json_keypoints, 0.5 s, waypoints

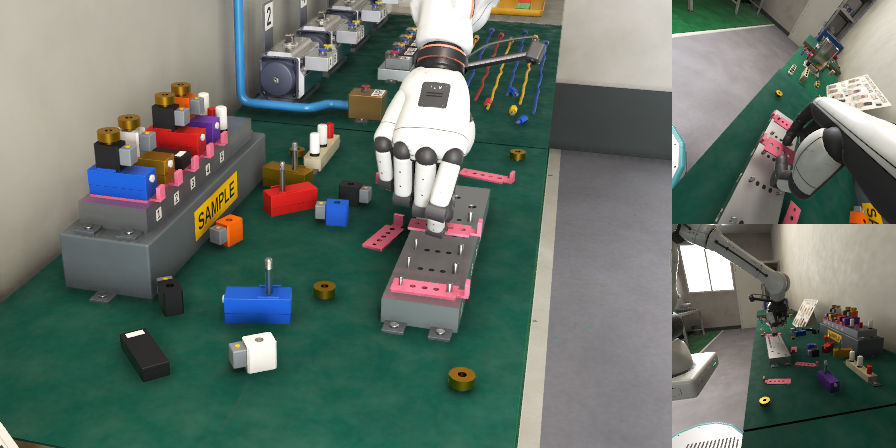R 490 177 63, -1 4 -100, -3 100 4, 11, tips 25 43 155, 25 87 157, 9 64 89, -14 61 79, -31 59 72. Base. Camera 350 1157 517, 24 -88 -41, -96 -27 2
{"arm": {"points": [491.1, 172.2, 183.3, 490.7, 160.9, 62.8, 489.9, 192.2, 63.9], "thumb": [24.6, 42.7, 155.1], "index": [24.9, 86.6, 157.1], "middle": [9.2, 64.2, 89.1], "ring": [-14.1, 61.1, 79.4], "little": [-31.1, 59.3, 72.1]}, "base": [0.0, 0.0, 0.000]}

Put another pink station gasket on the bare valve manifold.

{"arm": {"points": [491.5, 169.2, 175.1, 490.7, 161.7, 54.9, 490.1, 181.7, 55.3], "thumb": [25.5, 54.2, 150.5], "index": [26.9, 75.2, 151.6], "middle": [9.2, 63.0, 90.2], "ring": [-14.3, 61.5, 79.2], "little": [-30.1, 58.4, 73.4]}, "base": [0.7, 0.1, 0.000]}
